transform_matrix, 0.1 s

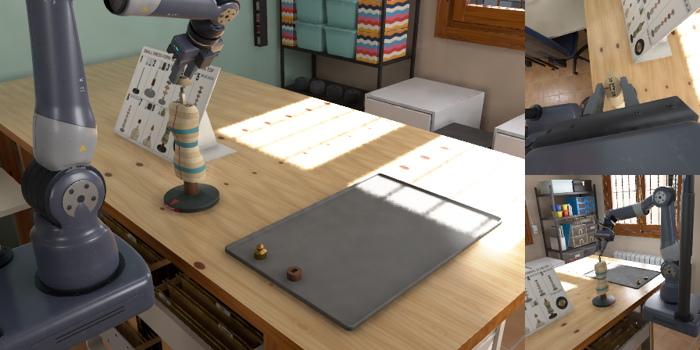R 425 173 320, -5 64 -77, 100 9 1, 32. Base. Camera -228 -888 647, 58 69 -43, 76 -65 -3
matrix: -0.073 0.996 -0.054 0.425 0.764 0.091 0.639 0.173 0.641 0.006 -0.767 0.320; gripper: 0.032
base: 0.000 0.000 0.000

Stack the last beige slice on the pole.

matrix: -0.073 0.996 -0.054 0.425 0.764 0.091 0.639 0.172 0.641 0.006 -0.767 0.319; gripper: 0.028
